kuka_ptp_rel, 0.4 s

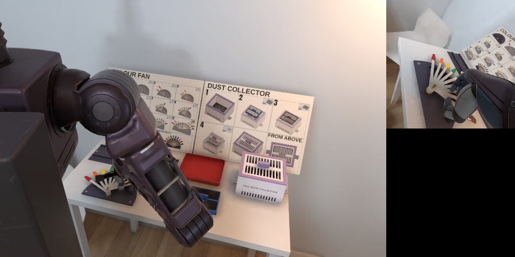R joints -11 30 -30 120 7 -58 24, 341 -96 38, 0 3 -100, 94 33 1, 7, tips 15 25 90, 15 54 92, 5 36 61, -8 34 52, -18 32 48. Torso joints 787. Base. Camera -359 -264 722, 83 -8 -55, -7 -100 5

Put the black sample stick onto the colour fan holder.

PTP_REL {A1 16.17, A2 4.46, A3 -5.87, A4 -9.52, A5 19.58, A6 2.80, A7 -14.15}
GRIP(7.4)
SET_ring({ring_x 0.0, ring_y -0.1, ring_z 2.0})
SET_little({little_x -0.5, little_y 0.3, little_z 1.2})
